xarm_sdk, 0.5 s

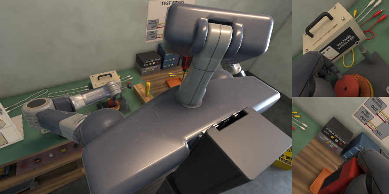R 396 -374 321, 0 0 -100, 100 0 0, 36, tips 16 13 124, 21 64 127, 6 64 126, -13 54 121, -28 56 109. L 495 75 83, 0 1 -100, -100 5 0, 25, tips 15 -18 125, 15 -71 126, 6 -45 63, -10 -43 56, -22 -42 51. Base. Camera -118 230 789, 57 -38 -73, -48 -87 8
right.set_servo_cartesian([396.3, -374.3, 320.5, -179.7, 0.0, 90.1])
right.set_gripper_position(317)
right.move_thumb(15.9, 13.4, 124.2)
right.move_index(20.6, 64.4, 126.5)
right.move_middle(5.6, 64.0, 126.4)
right.move_ring(-12.8, 54.5, 121.2)
right.move_little(-27.7, 56.4, 109.3)
left.set_servo_cartesian([494.7, 74.9, 83.5, 179.9, 0.4, -92.9])
left.set_gripper_position(221)
left.move_thumb(15.1, -17.7, 124.6)
left.move_index(14.9, -71.0, 125.6)
left.move_middle(6.3, -44.5, 63.0)
left.move_ring(-10.1, -43.1, 55.6)
left.move_little(-22.1, -42.1, 50.7)
base.move(0.0, 0.0, 0.0)

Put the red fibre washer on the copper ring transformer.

right.set_servo_cartesian([396.1, -374.0, 321.6, -179.7, 0.0, 90.1])
right.set_gripper_position(184)
right.move_thumb(17.3, 49.3, 115.2)
right.move_index(19.7, 42.1, 118.5)
right.move_middle(5.5, 50.7, 120.5)
right.move_ring(-12.8, 54.3, 121.1)
left.set_servo_cartesian([494.2, 75.1, 77.5, 179.9, 0.4, -92.9])
left.set_gripper_position(84)
left.move_thumb(16.3, -35.5, 121.0)
left.move_index(17.2, -53.7, 120.9)
left.move_middle(6.3, -44.1, 63.4)
left.move_ring(-10.2, -43.4, 55.5)
left.move_little(-21.5, -41.6, 51.1)
base.move(0.0, 0.1, 0.0)
